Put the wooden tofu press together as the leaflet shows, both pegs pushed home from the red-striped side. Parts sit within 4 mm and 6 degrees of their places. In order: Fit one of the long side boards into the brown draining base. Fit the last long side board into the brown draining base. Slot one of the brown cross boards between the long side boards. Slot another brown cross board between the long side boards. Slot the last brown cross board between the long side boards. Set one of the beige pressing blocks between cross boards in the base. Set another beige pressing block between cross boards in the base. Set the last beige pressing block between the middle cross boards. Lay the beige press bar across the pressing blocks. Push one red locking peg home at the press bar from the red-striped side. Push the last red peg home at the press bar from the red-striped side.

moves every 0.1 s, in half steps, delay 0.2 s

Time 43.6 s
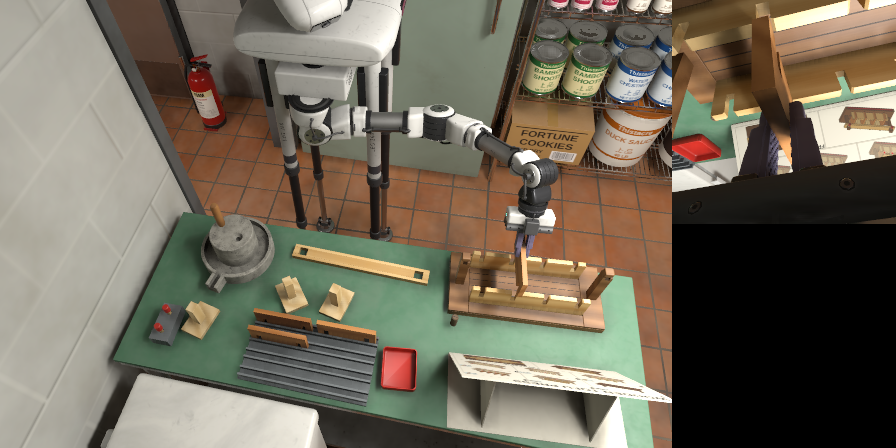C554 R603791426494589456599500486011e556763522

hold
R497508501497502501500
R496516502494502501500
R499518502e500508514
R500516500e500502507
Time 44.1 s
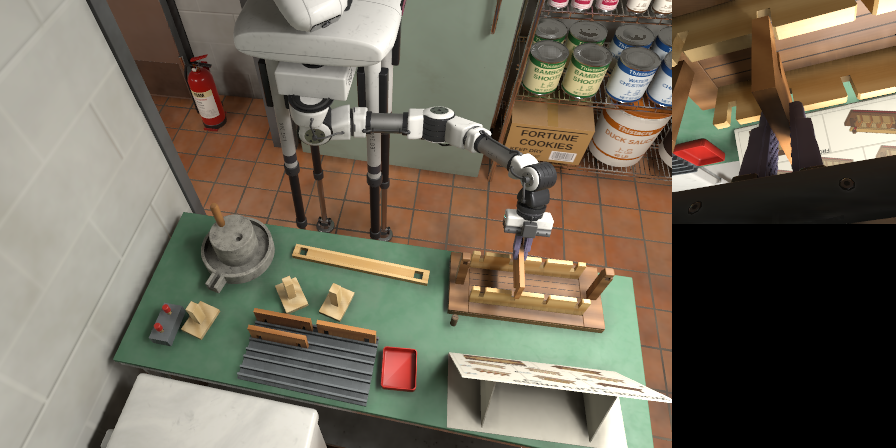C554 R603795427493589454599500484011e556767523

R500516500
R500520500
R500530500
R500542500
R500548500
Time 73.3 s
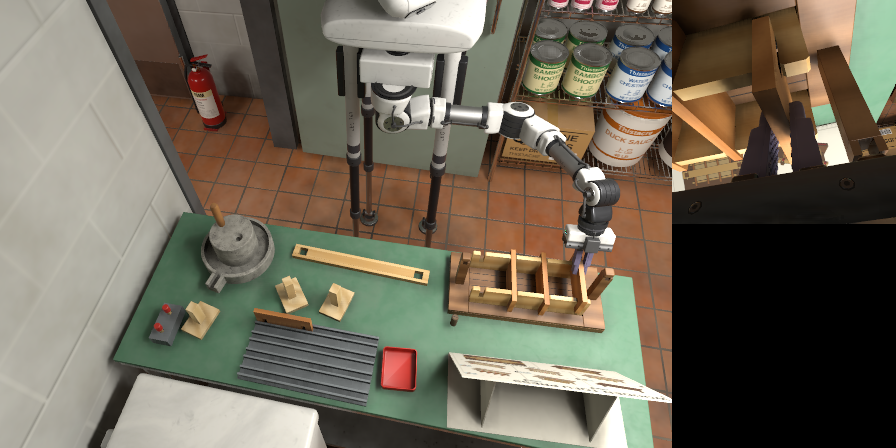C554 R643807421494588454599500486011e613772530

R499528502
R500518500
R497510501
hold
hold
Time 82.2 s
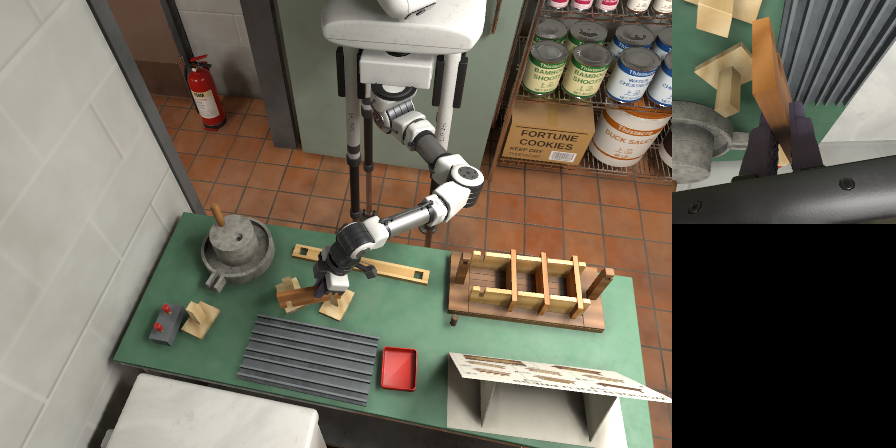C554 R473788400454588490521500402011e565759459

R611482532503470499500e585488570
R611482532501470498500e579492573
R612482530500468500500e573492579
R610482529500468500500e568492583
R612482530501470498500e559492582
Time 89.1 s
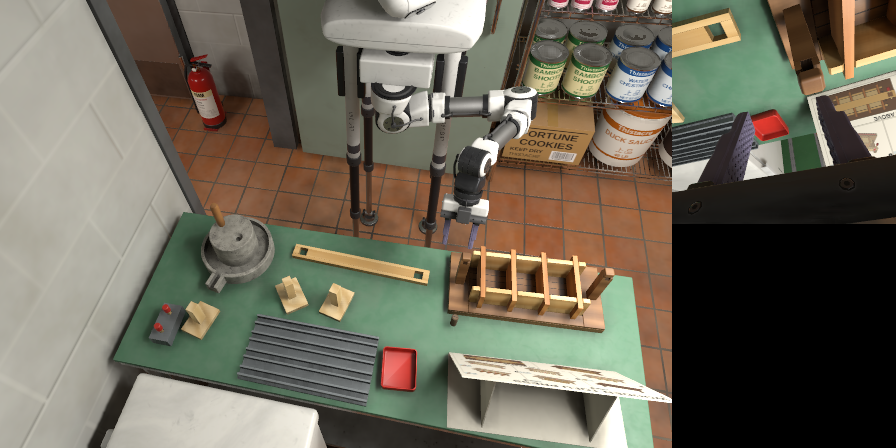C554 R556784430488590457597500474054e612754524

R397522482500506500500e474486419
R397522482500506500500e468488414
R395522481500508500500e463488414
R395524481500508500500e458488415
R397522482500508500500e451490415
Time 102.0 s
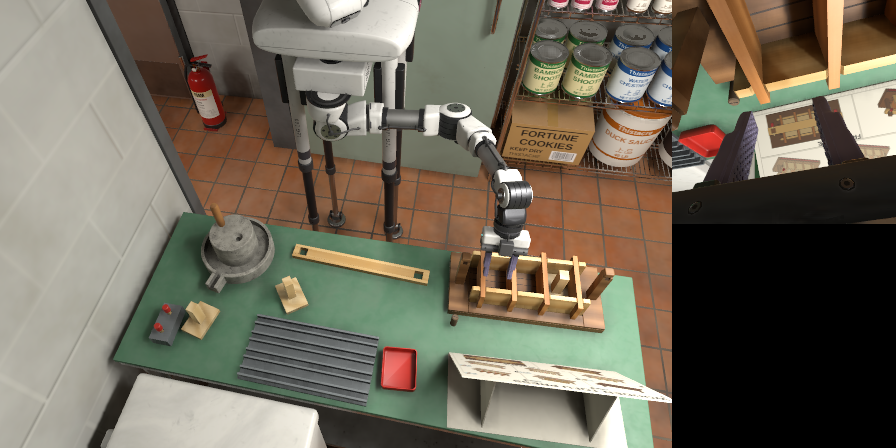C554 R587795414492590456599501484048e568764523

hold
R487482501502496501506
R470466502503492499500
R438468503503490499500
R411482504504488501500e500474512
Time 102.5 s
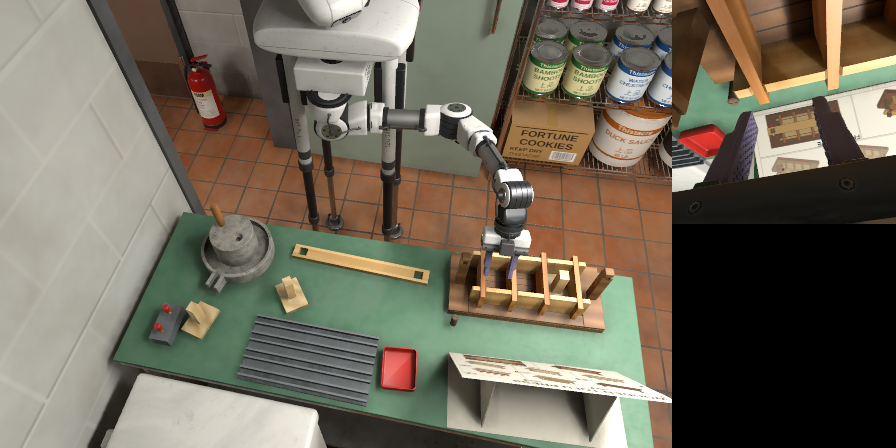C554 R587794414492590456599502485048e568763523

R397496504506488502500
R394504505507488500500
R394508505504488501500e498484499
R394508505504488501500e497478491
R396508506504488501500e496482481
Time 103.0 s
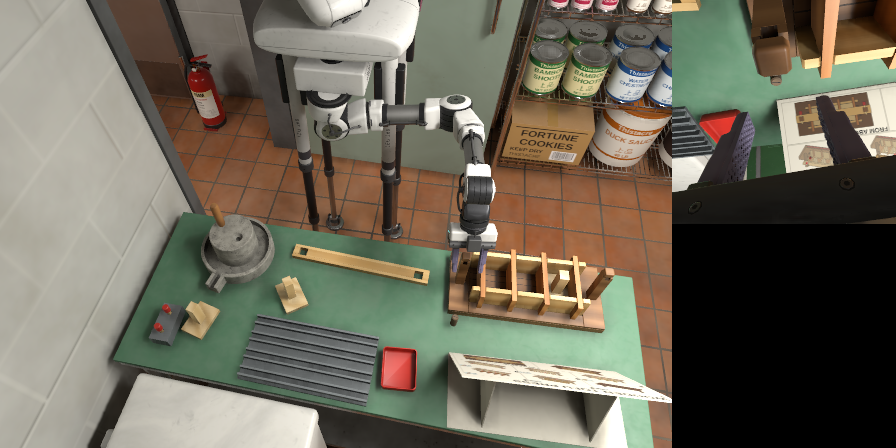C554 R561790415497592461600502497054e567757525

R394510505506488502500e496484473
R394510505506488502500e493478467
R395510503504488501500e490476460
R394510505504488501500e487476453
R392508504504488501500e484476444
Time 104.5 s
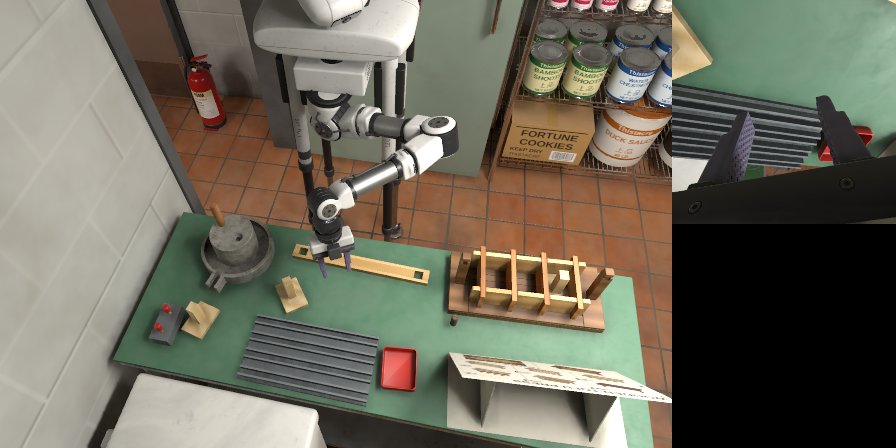C554 R476798419508597475595501532054e546739479

R401508505504490501500e425492432
R409508505504490501500e429494441
R428506503503492502500
R453504503502494501500
R480502501
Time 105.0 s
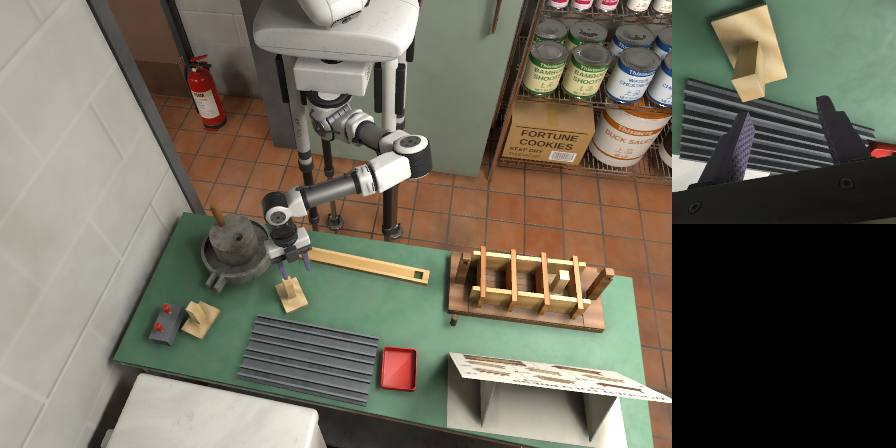C554 R450800420509598480591500541054e527737463

hold
R500500500
hold
R500504500
R502522494501500503500
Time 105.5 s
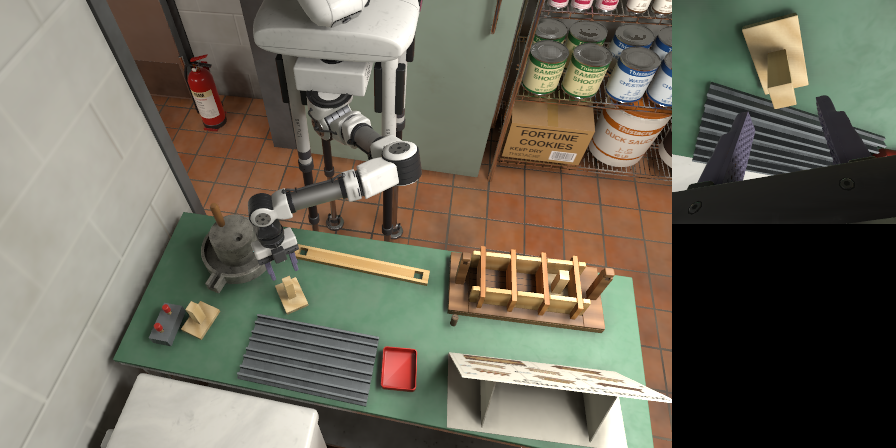C554 R446800421509598481590500543054e525737461

R505540489
R506548487501502503500e505520496
R505548489e503520495
R504540493
R502532494
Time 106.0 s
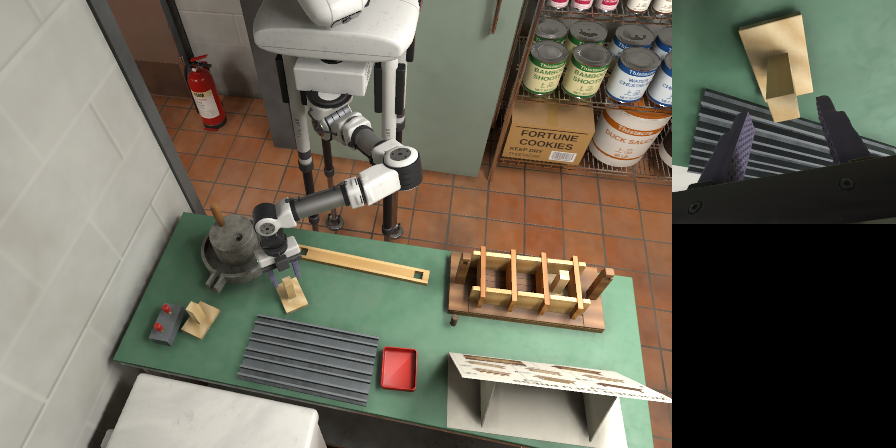C554 R447809418508598481591501542054e526741460

R502520497
hold
R500500500
hold
R500498500500500500460
R500500500500500500460
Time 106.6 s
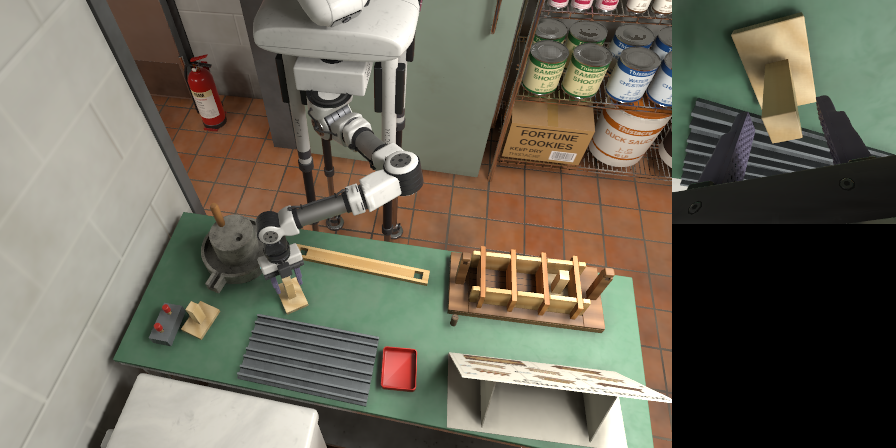C554 R447814417507598481591501542054e526745459

R500500500500500500460
hold
R500500500500500500460
R500500500500500500471
hold
hold
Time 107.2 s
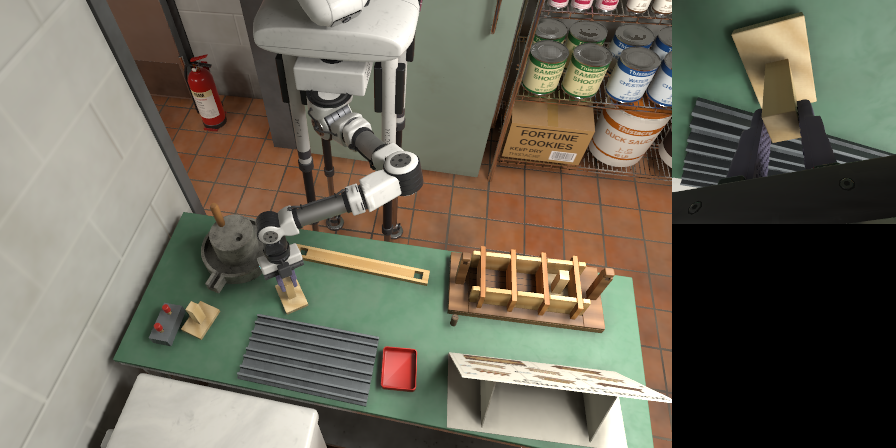C554 R447814417507598481591501542023e526745459

R500496500
R500474500
R500446500501502498500
R504418501501506498500e500458514
R514402500501508498500e506450523
R545408501502510497500e528460538
R574426501505510496500e547474548
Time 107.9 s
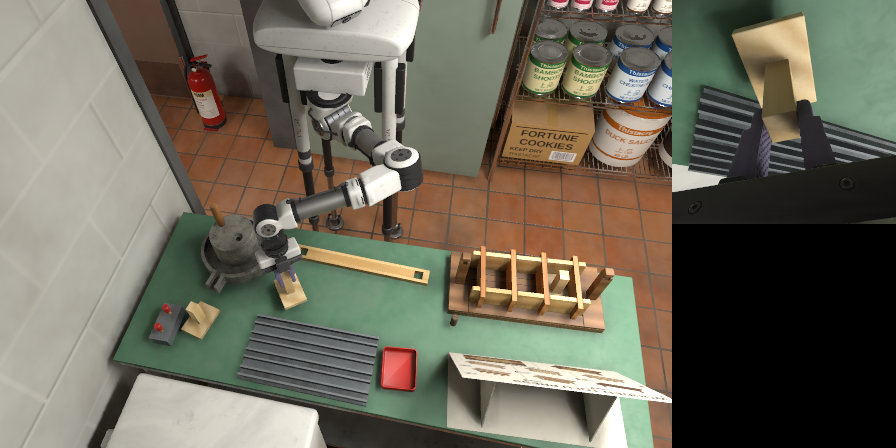C554 R448804417508598481591501540023e526740461

R595446500504510498500e561488557
R604462501502510497500e565498562
R609474505503512495500e564504566
R610478503505512496500e558508564
R610478500504510498500e552510563
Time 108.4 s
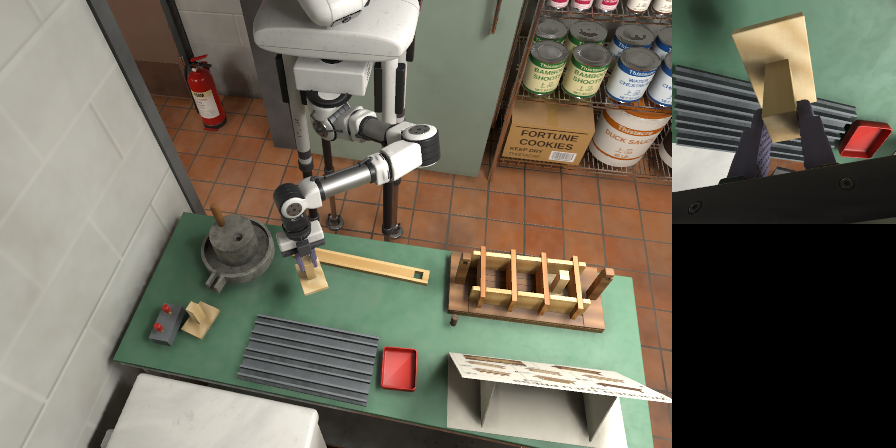C554 R470785418508598483595497530023e542735477

R610480500502510497500e548512562
R610480503502510497500e540508562
R610478503503510495500e535508559
R610478503503510495500e530510553
R609478502504510498500e525508550
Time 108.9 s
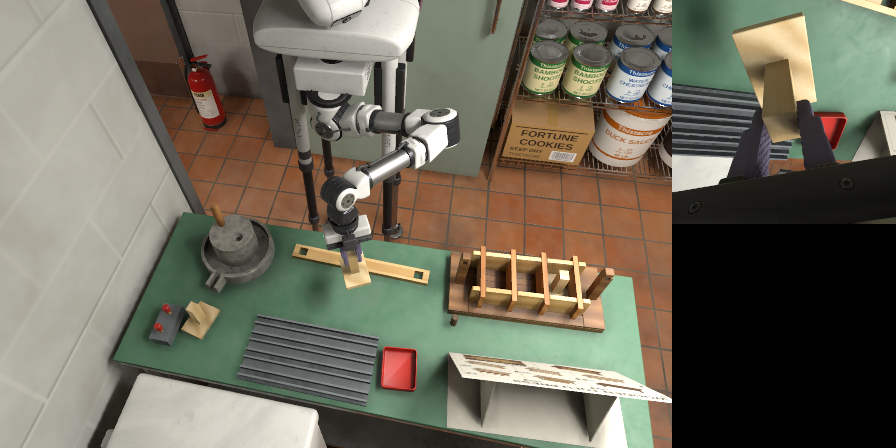C554 R496780418509598484598495521023e553737491

R610478500504510498500e521506548
R612478501502510497500e517506543
R610480503503510495500e515504539
R609480502502510497500e512506532
R609478502502510497500e509502527
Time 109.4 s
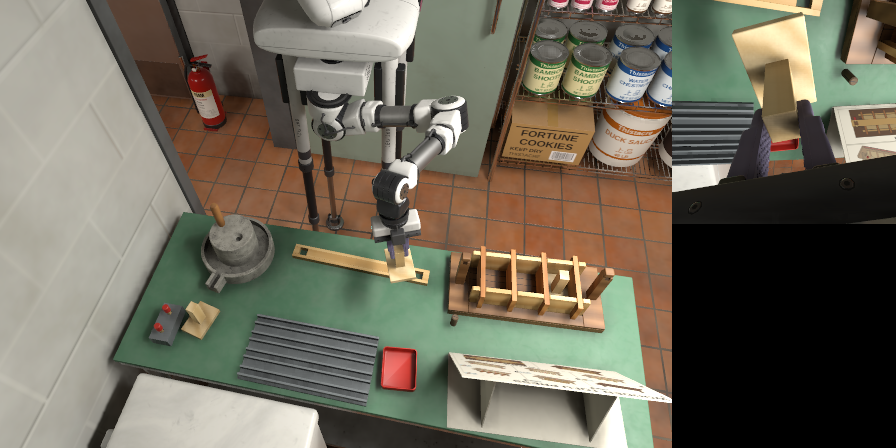C554 R526774419510598485599492511023e559739504

R610478503502510497500e506500520
R610476503503510495500e503496514
R610478500503510495500e501496510
R610482500502510497500e499496502
R609488502502510497500e499498497
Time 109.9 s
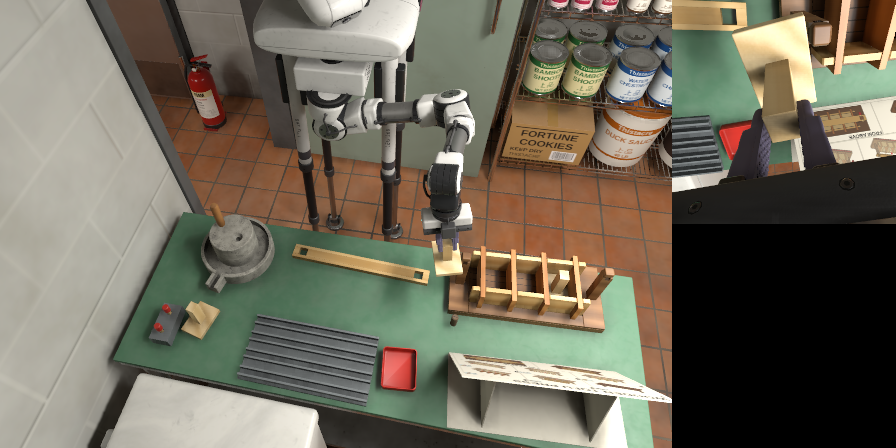C554 R558768420511598487599489501023e562740511

R606510503503512495500e502510497
R597536502503514495500e505520496
R569564500503512495500e509532501
R542580499502510497500e511538505
R517570499502508497500
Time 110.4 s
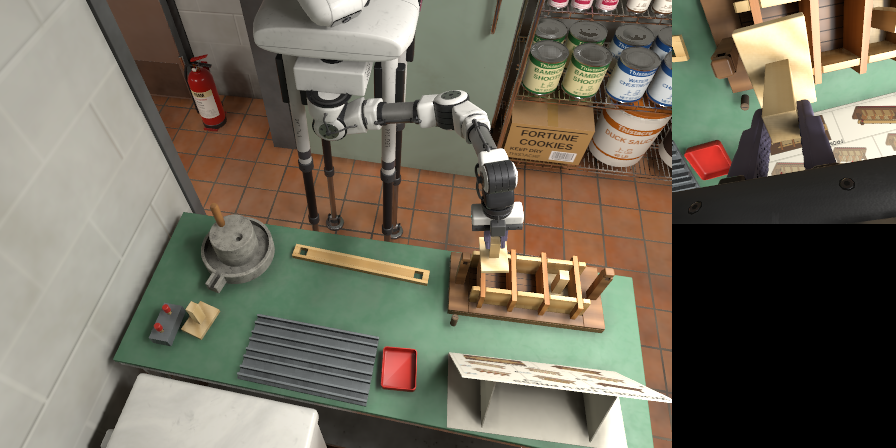C554 R584770420512598488599486490023e562742511

R504548501
R500524500500502500500
hold
R500500500
hold
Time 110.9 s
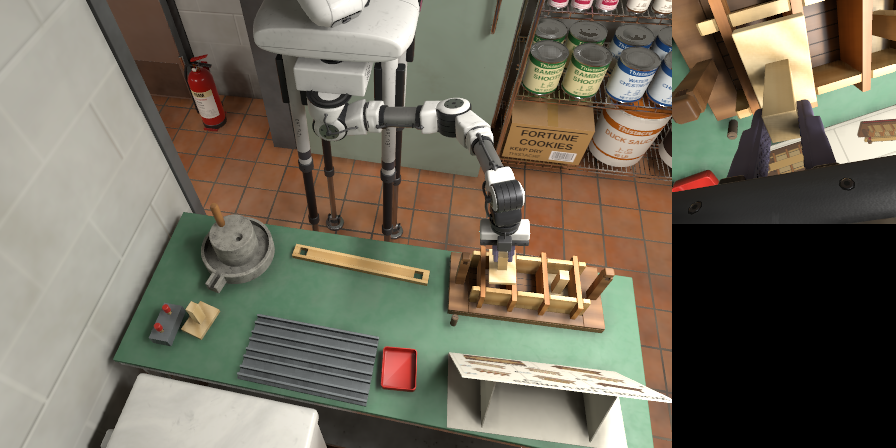C554 R589785420514598488598485485023e564749512

hold
R499506502499502502500
R498514503
R498520503499502502500
R497520501
R495514497
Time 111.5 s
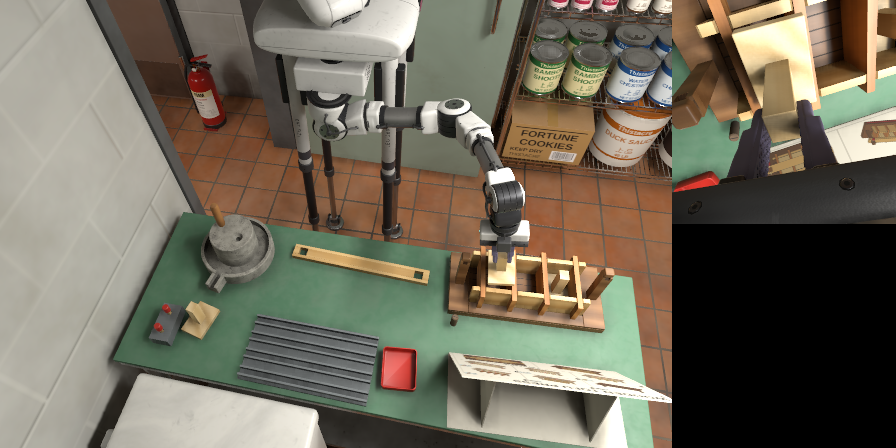C554 R589787421512598487598486483023e565751513

R493506496499500502500
R501506498495500508500
R509510504491500518500
R516516508489500524500
R516522508489500524500
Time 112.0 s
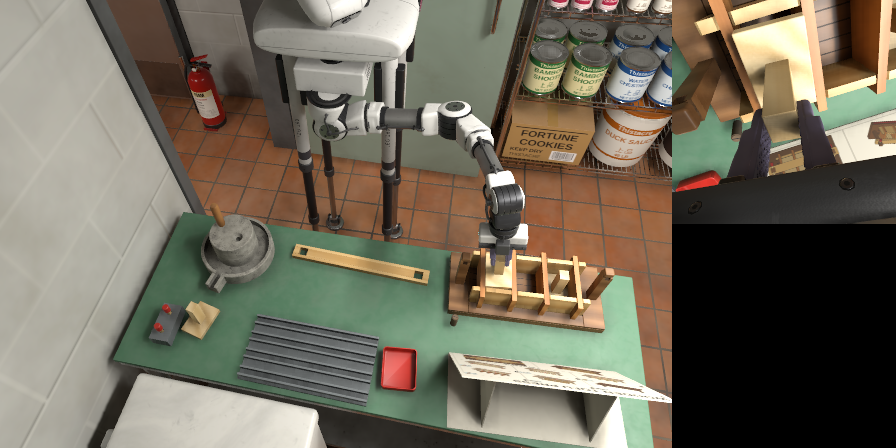C554 R589790420508598485598489484023e565753513

R510530507493500514500e505524515
R505536503e503516514
R502542501
R501548503
R500546500
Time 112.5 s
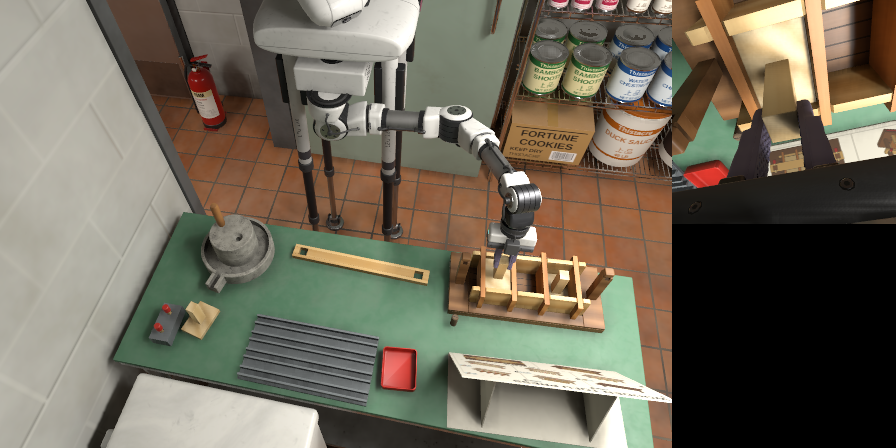C554 R592797422495598478599501484023e567760517

R500538500
R500526500
R502516501
hold
hold
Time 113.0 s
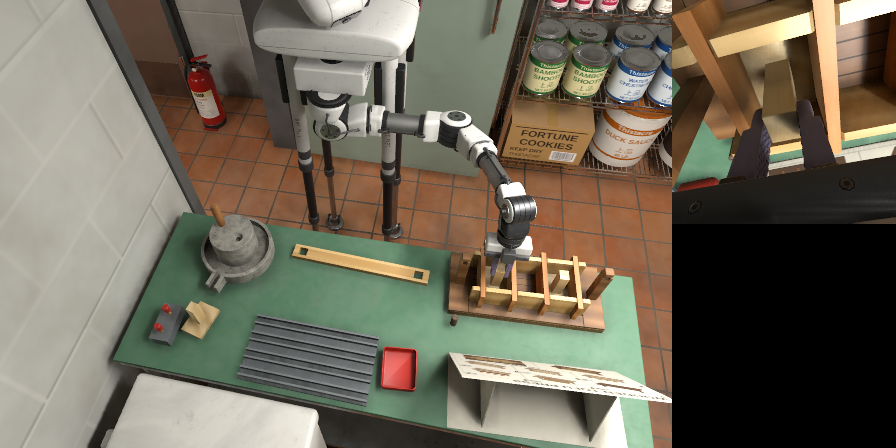C554 R592807422495598478599501484023e567767518

R500504500
hold
R500504500502500501525
hold
hold
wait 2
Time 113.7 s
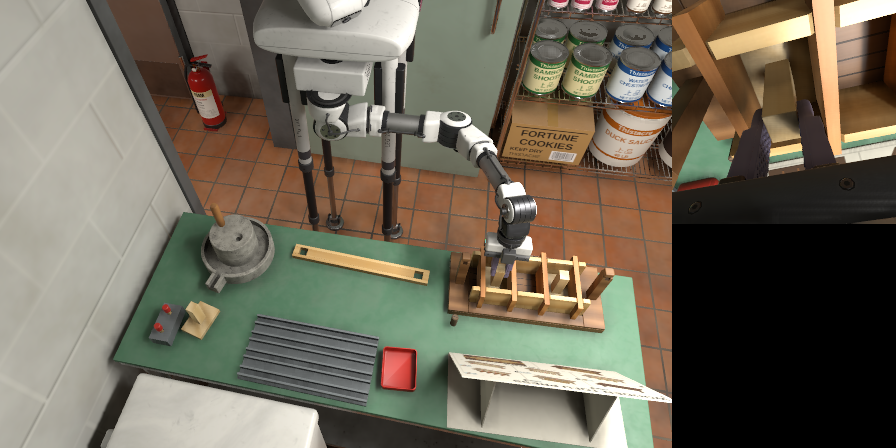C554 R592807422495597478599501484023e567767518

hold
hold
hold
R501474506500500500506
R502446511e500470507
R502418511e499454502
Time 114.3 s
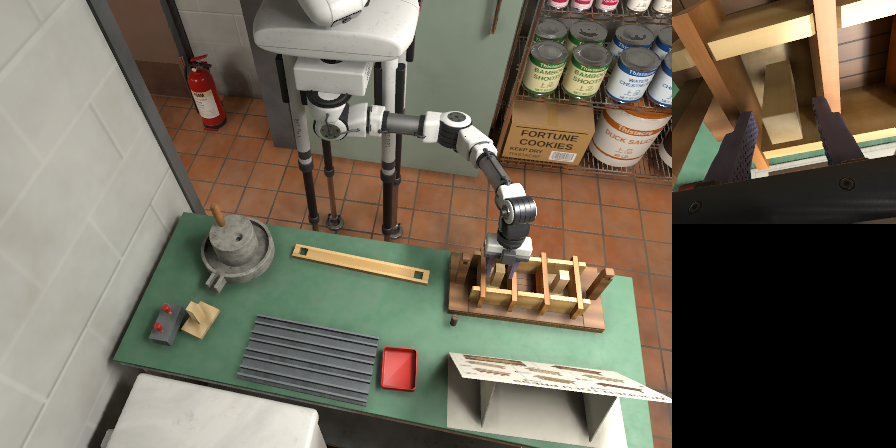C554 R592808422495598479599502484048e567767518

R496406507e496450499
R465414499497502501500e497458501
R432436494496504499500e499474509
R406462491496506499500e501488510
R392482489496504502500e501496510
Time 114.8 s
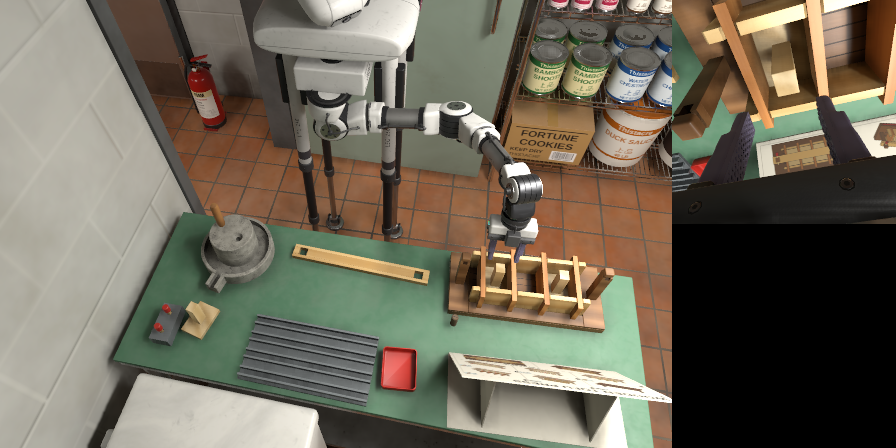C554 R589788424495597478599502483054e567757518

R387498490496504502500e501504506
R387502490496504502500e501504503
R387504490496504502500e500504493
R387504490496504502500e498502484
R387504490496504502500e497502479
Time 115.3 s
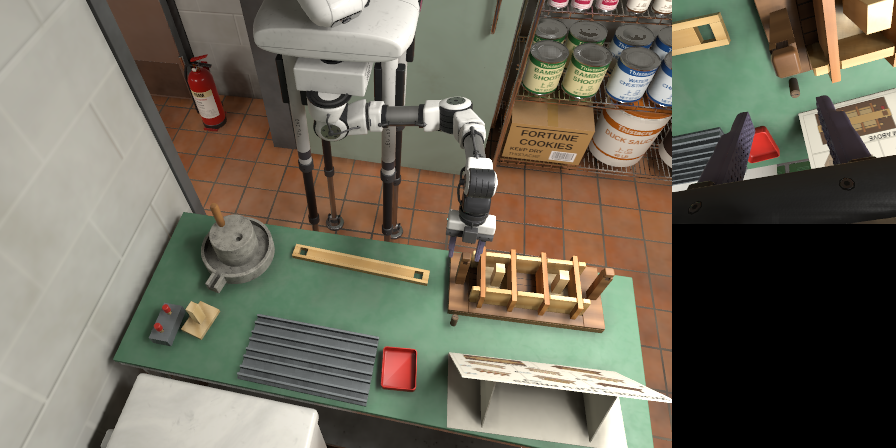C554 R559783421494596474598501479054e567756520

R387504490496504502500e494496472
R385502489496504502500e493494467
R387502490497504501500e492496461
R388502489496504502500e487490453
R388504489496504502500e484486449
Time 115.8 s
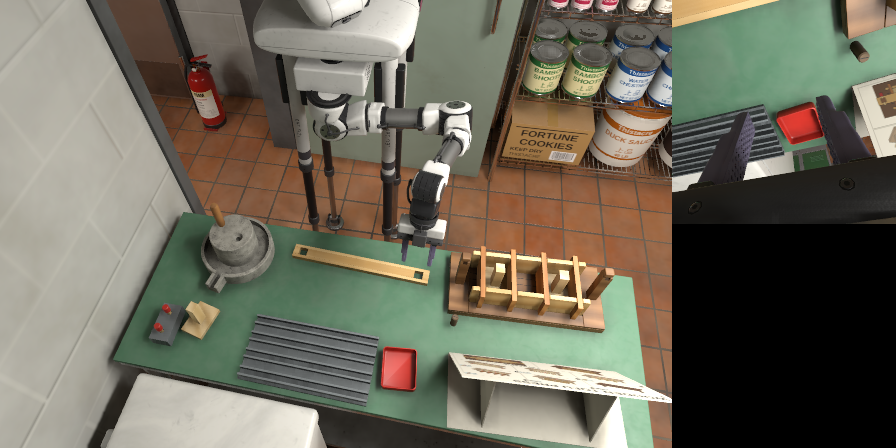C554 R531784419492596472597501476054e566755515

R387504490496506502500e481488445
R387502490e477486440
R387502490496504502500e472484436
R387502490496504502500e467484433
R387502490496504502500e461484429
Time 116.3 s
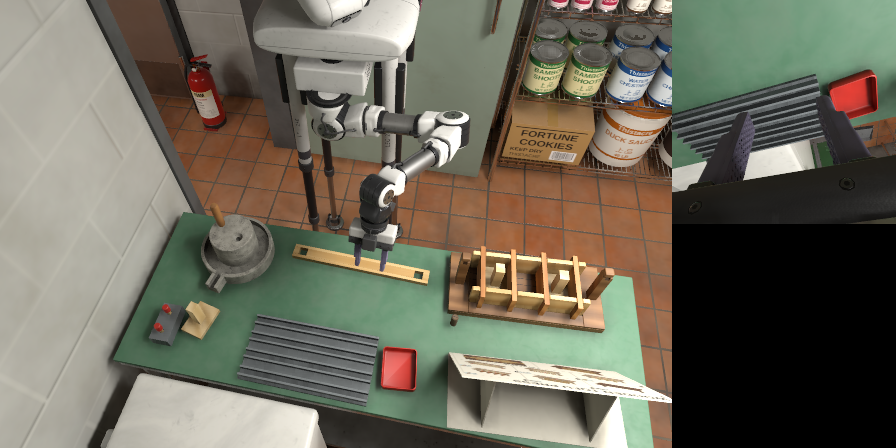C554 R501785416490595469596501473054e561751501

R388502489496504502500e456484428
R387502490497504501500e450482427
R387502490496504499500e445480428
R387502490494504501500e438480431
R387502490496504502500e434484433
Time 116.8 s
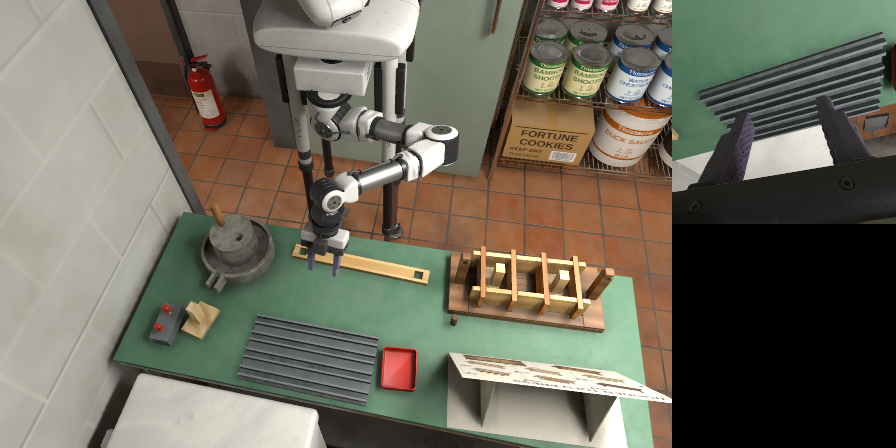C554 R471785413488594467595501469054e550747482

R387500490496504502500e427486433
R387502490496504502500e422486437
R387502490496504502500e417486441
R387502490494504501500e414488446
R387502490494506501500e409492450
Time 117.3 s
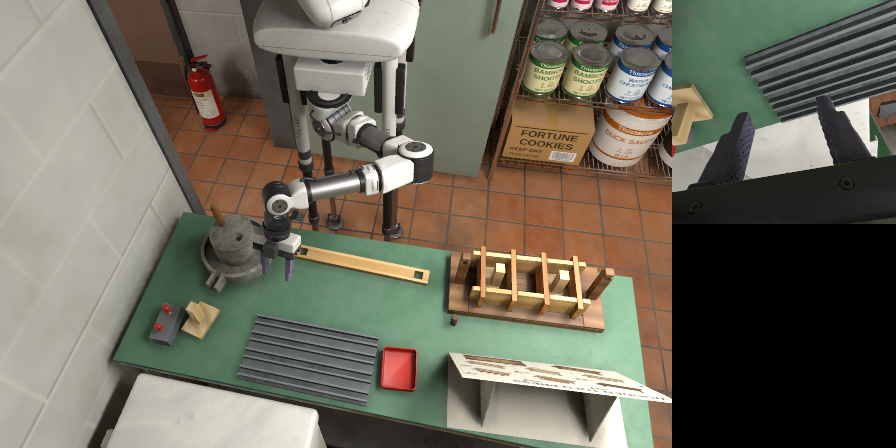C554 R438786410486592465594501466054e527741461

R387502490e407494456
R387502490496504502500e404496461
R388504491494504501500e402500467
R388512491494504501500e402506471
R394526490496504502500e406514476
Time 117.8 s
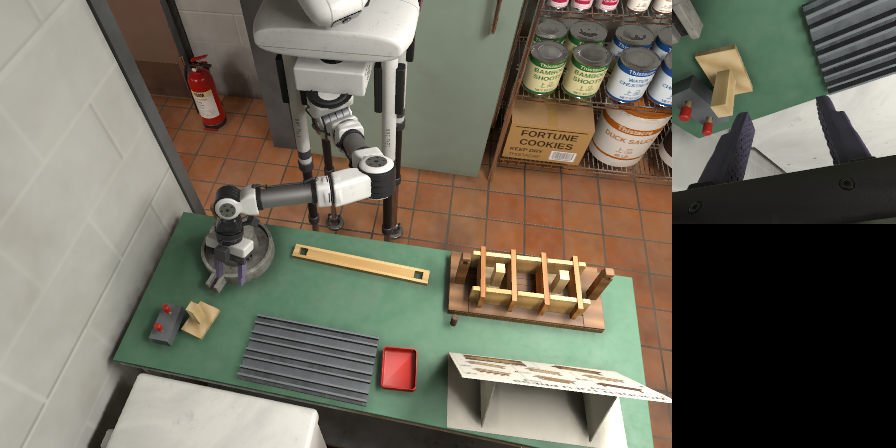C554 R408787408484591462593501462054e501740449

R412546492496504502500e424524481
R434562495496504502500e445532485
R464560496497504501500
R488548497497502501500
R500524500
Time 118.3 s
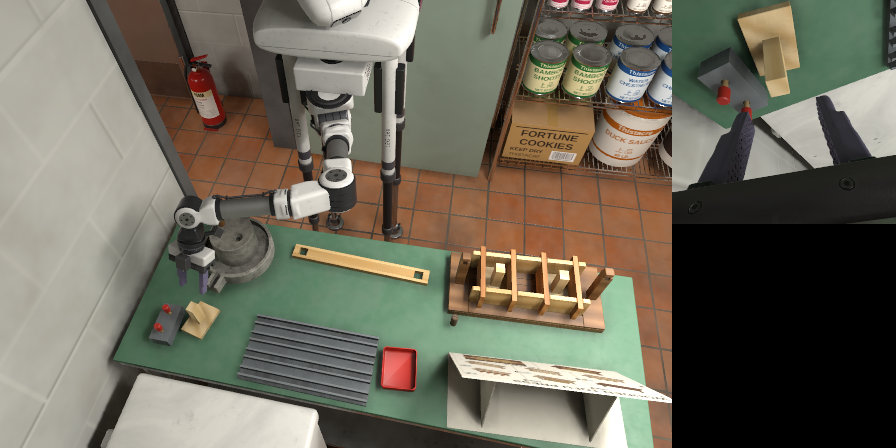C554 R385797406482590460591500459054e483746445

R502508501
hold
hold
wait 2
R502500501
hold
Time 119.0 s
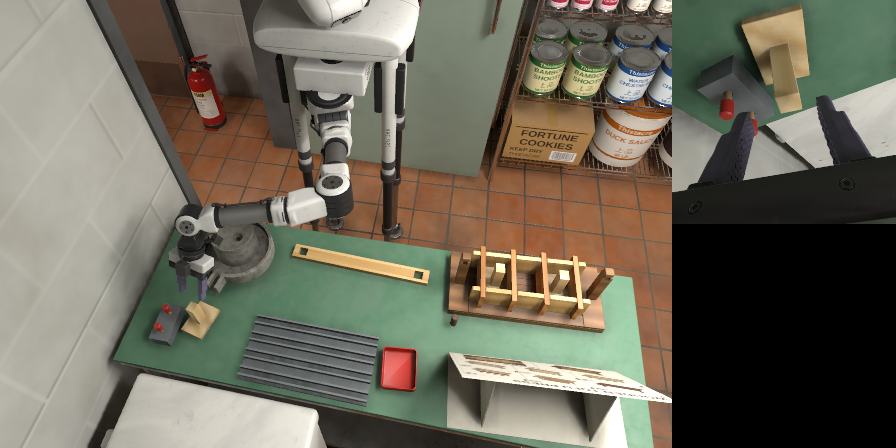C554 R384802405482589459591500459054e483748444

hold
hold
R497518486499502502500
R494534472501502503500
R494544470
R492544476499500502500e491520496
